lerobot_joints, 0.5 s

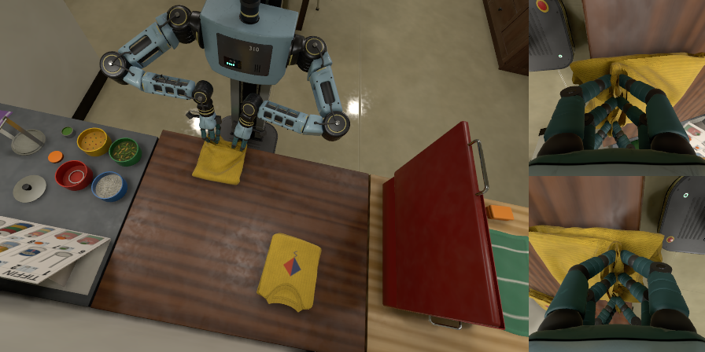R joints 67 49 -94 141 46 -81 -83, 333 -81 823, 31 17 -94, -95 5 -30, 0, tips 19 -6 132, 19 10 131, -19 9 131, -19 -6 132. L joints 73 35 -97 134 -131 82 104, 338 30 823, 30 -16 -94, 95 5 30, 0, tips 19 6 131, 19 -11 130, -19 -4 131, -19 5 132. Torso joints 638. Base. Camera 853 149 1783, -39 2 -92, -19 98 10
{"right_j1.pos": 67.4, "right_j2.pos": 48.6, "right_j3.pos": -93.6, "right_j4.pos": 141.5, "right_j5.pos": 45.8, "right_j6.pos": -80.6, "right_j7.pos": -83.5, "right_grip.pos": 0, "right_thumb_x.pos": 18.5, "right_thumb_y.pos": -6.1, "right_thumb_z.pos": 131.6, "right_index_x.pos": 18.6, "right_index_y.pos": 10.0, "right_index_z.pos": 130.9, "right_middle_x.pos": -18.6, "right_middle_y.pos": 9.1, "right_middle_z.pos": 131.3, "right_ring_x.pos": -18.6, "right_ring_y.pos": -6.0, "right_ring_z.pos": 132.2, "left_j1.pos": 73.0, "left_j2.pos": 34.9, "left_j3.pos": -97.3, "left_j4.pos": 134.2, "left_j5.pos": -131.3, "left_j6.pos": 81.9, "left_j7.pos": 103.9, "left_grip.pos": 0, "left_thumb_x.pos": 18.6, "left_thumb_y.pos": 6.0, "left_thumb_z.pos": 130.9, "left_index_x.pos": 18.6, "left_index_y.pos": -10.6, "left_index_z.pos": 130.3, "left_middle_x.pos": -18.6, "left_middle_y.pos": -4.3, "left_middle_z.pos": 131.0, "left_ring_x.pos": -18.6, "left_ring_y.pos": 5.0, "left_ring_z.pos": 131.7, "t1.pos": 638.4, "forward.pos": 0.0, "left.pos": 0.0, "turn_left.pos": 0.0}

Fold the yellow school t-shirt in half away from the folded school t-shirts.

{"right_j1.pos": 68.2, "right_j2.pos": 45.7, "right_j3.pos": -92.7, "right_j4.pos": 138.5, "right_j5.pos": 52.6, "right_j6.pos": -83.1, "right_j7.pos": -85.0, "right_grip.pos": 30, "right_thumb_x.pos": 18.5, "right_thumb_y.pos": -25.9, "right_thumb_z.pos": 131.0, "right_index_x.pos": 18.6, "right_index_y.pos": 25.9, "right_index_z.pos": 131.5, "right_middle_x.pos": -18.6, "right_middle_y.pos": 25.8, "right_middle_z.pos": 130.9, "right_ring_x.pos": -18.6, "right_ring_y.pos": -25.8, "right_ring_z.pos": 130.7, "left_j1.pos": 74.3, "left_j2.pos": 32.7, "left_j3.pos": -97.2, "left_j4.pos": 131.5, "left_j5.pos": -124.9, "left_j6.pos": 82.4, "left_j7.pos": 102.5, "left_grip.pos": 30, "left_thumb_x.pos": 18.5, "left_thumb_y.pos": 25.9, "left_thumb_z.pos": 131.1, "left_index_x.pos": 18.6, "left_index_y.pos": -25.3, "left_index_z.pos": 130.6, "left_middle_x.pos": -18.6, "left_middle_y.pos": -23.3, "left_middle_z.pos": 130.7, "left_ring_x.pos": -18.6, "left_ring_y.pos": 23.1, "left_ring_z.pos": 131.3, "t1.pos": 638.3, "forward.pos": 0.1, "left.pos": 0.0, "turn_left.pos": 0.0}
